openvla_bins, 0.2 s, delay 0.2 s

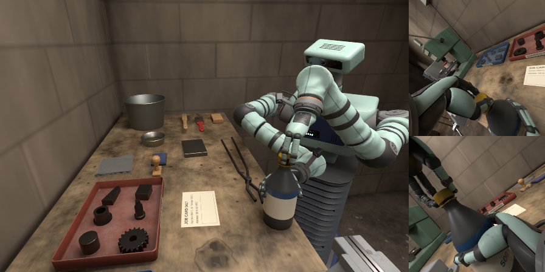R 200 150 558, -23 46 -86, -97 -9 21, 71, tips 21 1 105, 22 86 103, 7 83 106. L 201 54 525, -10 94 34, 46 -26 85, 14, tips 33 -29 101, 18 -59 105, 2 -52 103. Camera 455, -1 -92 -40

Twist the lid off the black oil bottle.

128 128 128 128 128 128 177 128 128 128 128 128 128 128 128 128 128 128 128 128 128 128 0 126 127 128 128 128 128 128 129 127
